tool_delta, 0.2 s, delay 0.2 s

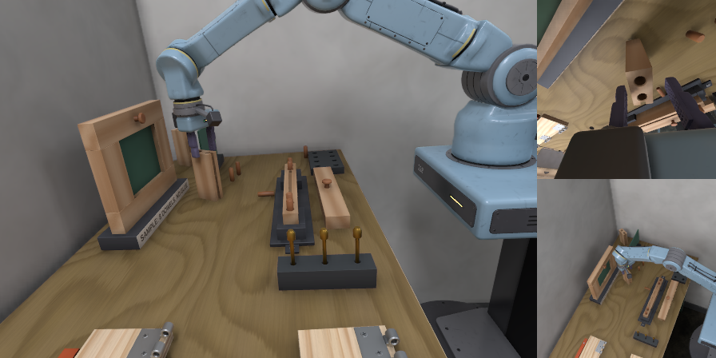R -187 200 709, 0 100 0, 53 0 85, 48. Base. Camera 328, -3 37 93, 100 9 0

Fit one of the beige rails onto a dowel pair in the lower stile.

R500503548500500500499 B500500500
